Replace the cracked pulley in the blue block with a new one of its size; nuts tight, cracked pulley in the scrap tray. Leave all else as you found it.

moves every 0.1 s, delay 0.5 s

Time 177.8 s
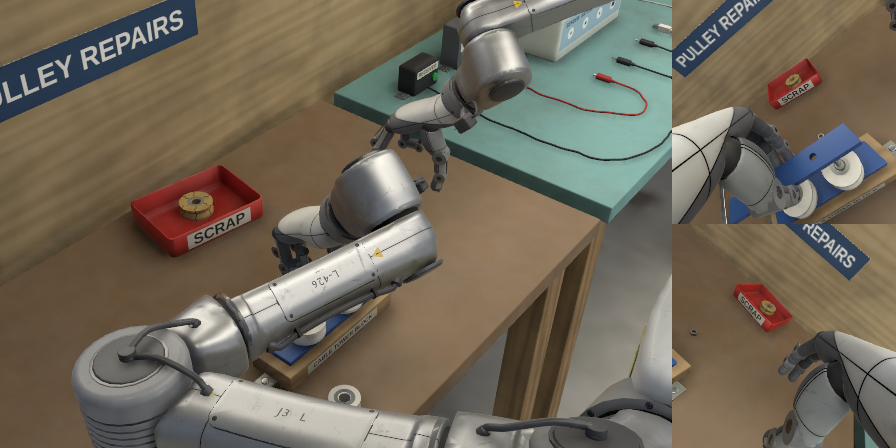C538 R533687520499600500414500550069t512508634i526593635m507594636r489543571e634599519 L499692464500600499577499436027t515471634i526428635m507427635r489453560e463651379

hold
hold
hold
R499498497 L500498497
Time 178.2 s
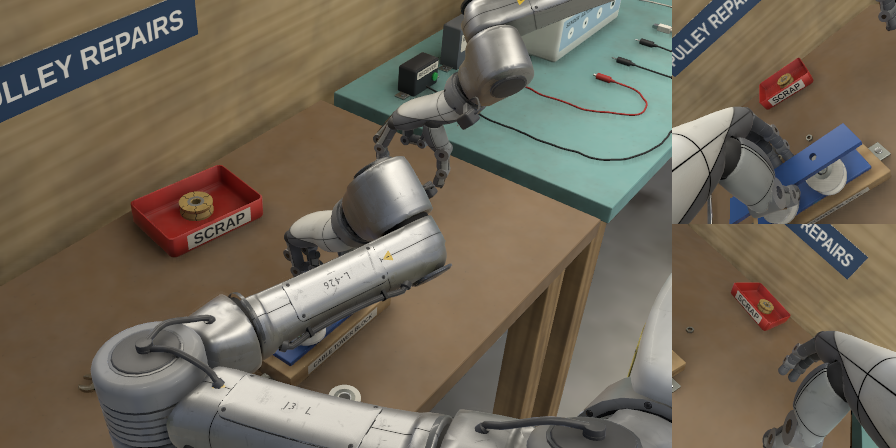C538 R534687521499600500414500550069t512508634i526593635m507594636r489543571e634598519 L501695467500600500577500436027t515471634i526428635m507427635r489453560e464653381

L499498497
hold
R500499498
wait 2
Rt500499500i499502500m500497499
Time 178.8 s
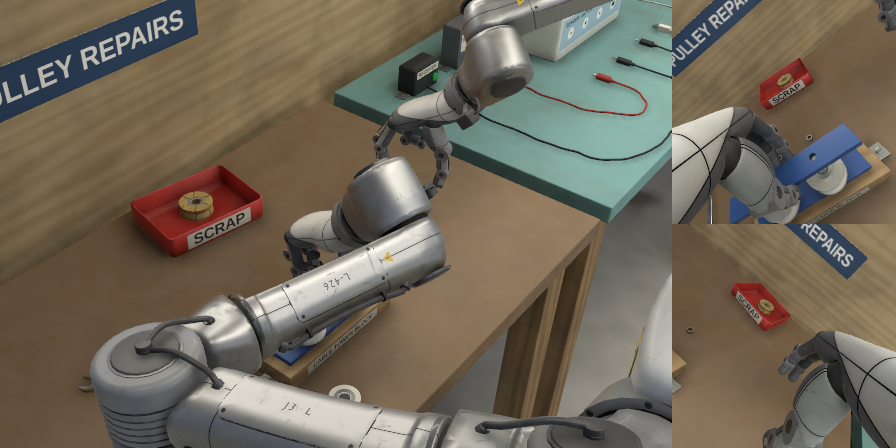C538 R533687520499600500414500550069t512508634i526593635m507594636r489543571e633598519 L500695466500600500576500436027t515471634i526428635m507427635r489453560e464653380

Rt499494501i497508501m499481491
Rt498487500i493514500m498464474
Rt498485499i493514499m499463457
Rt498489498i494509498m502477458
Rt499494499m501491474
hold
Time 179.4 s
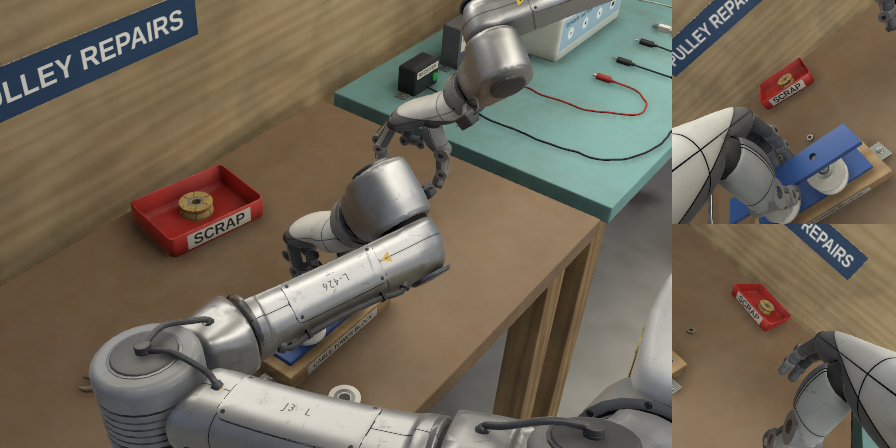C538 R533687520499600500414500550069t512507634i525595636m507591635r489543571e633598519 L500695466500600500576500436027t515471634i526428635m507427635r489453560e463653380

Rm500499497
Rt501504501i500501500
Rt501507501i500497500 L501501498
Rt502509500i500493500 L501504498499499500500
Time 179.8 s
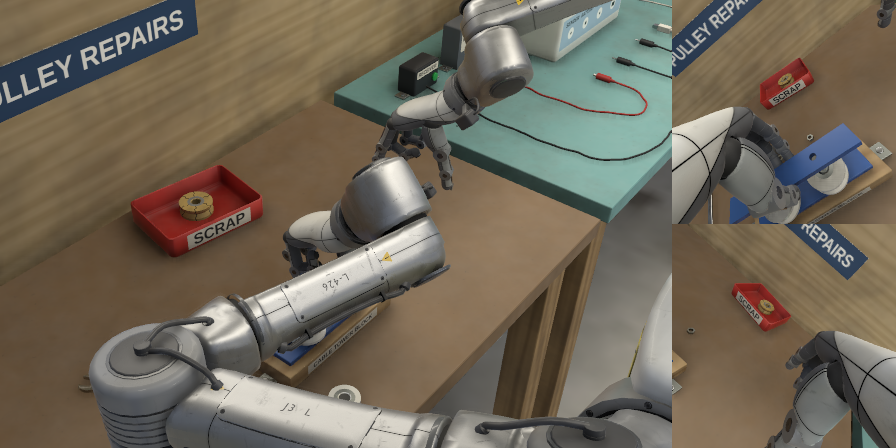C538 R533687520499600500414500550072t509491633i517611635m506549586r489543571e633598519 L500695466500600500576500436027t515471634i526428635m507427635r489453560e463653380

Rt502510500i500491500 L501506498
Rt502510500i500491500 L500505498500499499500
Rt502510497i500490497 L500505498
Rt502510494i500490494 L500505498
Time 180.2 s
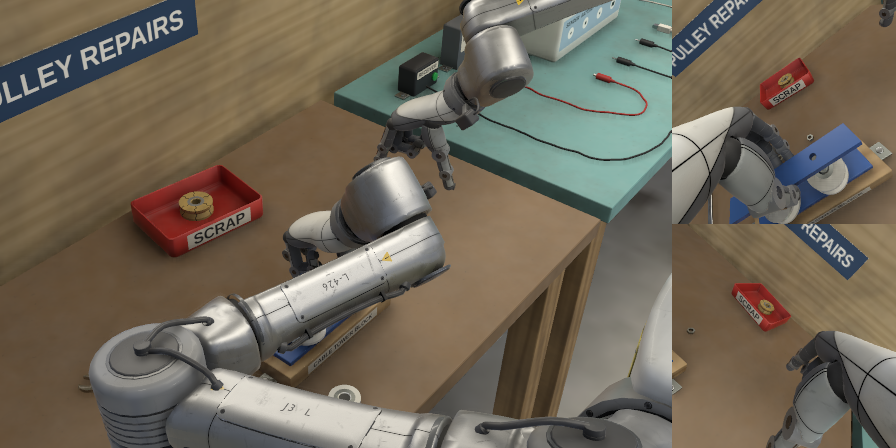C538 R533687520499600500414500550068t509494634i516608635m506547581r489543571e633598519 L500695466500600500576500436027t515471634i526428635m507427635r489453560e464653380

Rt503510491i500490491 L501505499
Rt502510491i500491491 L500505499
Rt502510495i500491495 L500505499
Rt502508498i501491498 L500504498
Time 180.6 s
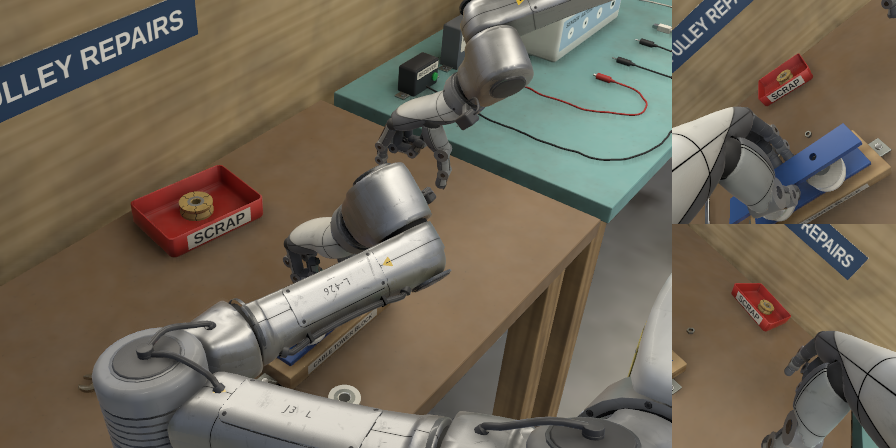C538 R533687520499600500414500550048t512507633i516595635m506547580r489543571e633598519 L500698466501600499577498437027t515471634i526428635m507427635r489453560e464655380

L501502498
Rt501503500i501494500
Rt500503500i500495500
Rt501504500 L500499499
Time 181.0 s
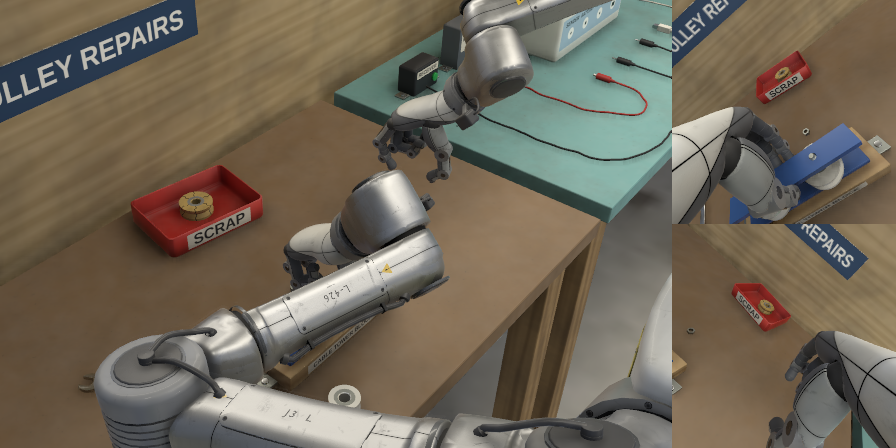C538 R533687520499600500414500550027t515521623i517581624m506547580r489543571e633598519 L500701466501600499577498437027t515471634i526428635m507427635r489453560e464656380

Rt500501500i500499500
Rt500503499i501496499m500500499 Lt503488497m500506498
Rt500502500i500499500m501500500 Lt501495499i500503499m500502499
Rt500503499i500497499m500500499 Lt500501500i500499500m500499500
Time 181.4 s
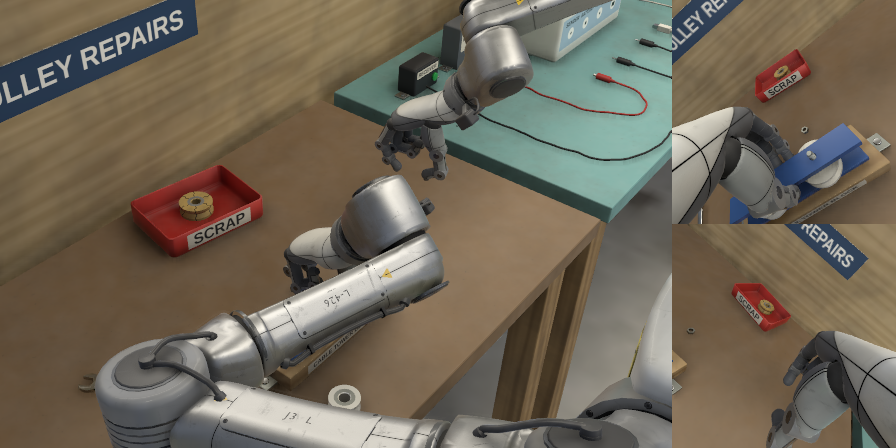C538 R533687520499600500414500550018t516526623i518573624m507547580r489543571e633598519 L501702466501600499577498437027t515471634i526428635m507427635r489453560e464657380

Rt500501500i499501500m500500501
Ri500501500 Li500499500m500499500
Lt500501500i500499500m500499500
Lt500502500i500498500m500498500
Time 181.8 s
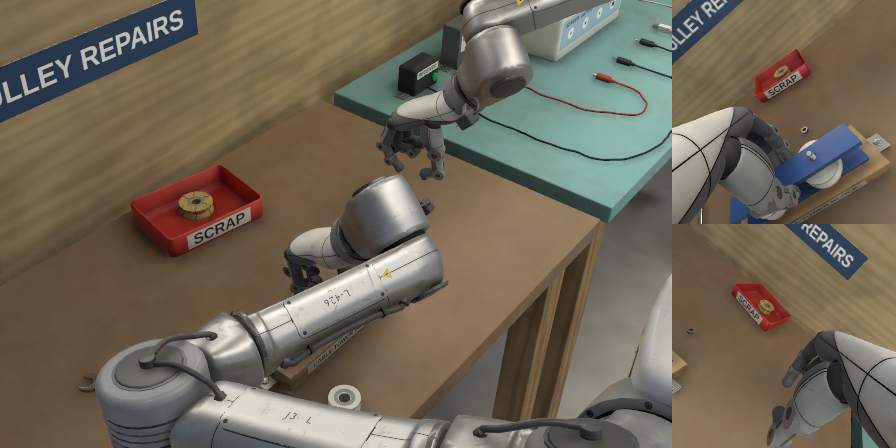C538 R533687520499600500414500550013t516529622i518570624m507547580r489543571e633598519 L501702466501600499577498437028t515471634i526428635m507427635r489453560e464657380

Lt499506500i500494500m500494500r500501502
Lr500503506
Lr500503507
Lr500502507
L500493498r500501505
L500484498r500500503
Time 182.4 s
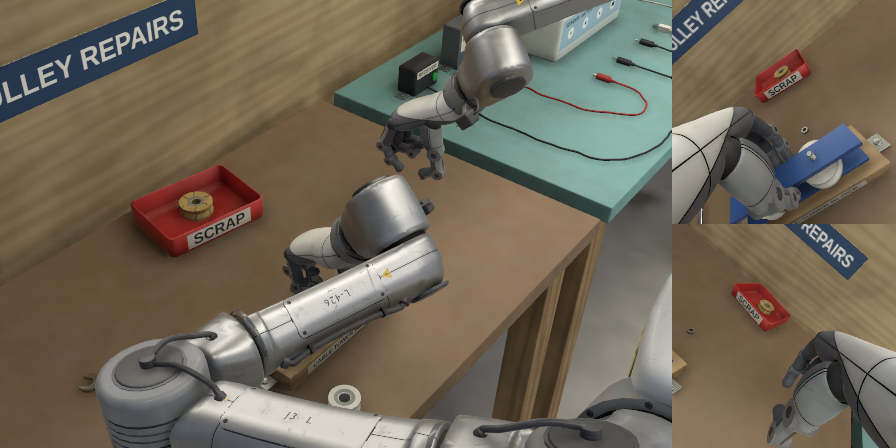C538 R533687520499600500414500550012t516530622i518571624m507547581r489543571e633598519 L501702466501600499577498437034t514474634i526425635m507424635r489453560e464657380

L497474495500502501500e495481497
L491468490500504501500r500500501
L480472478500509500500
L469482467500514499500
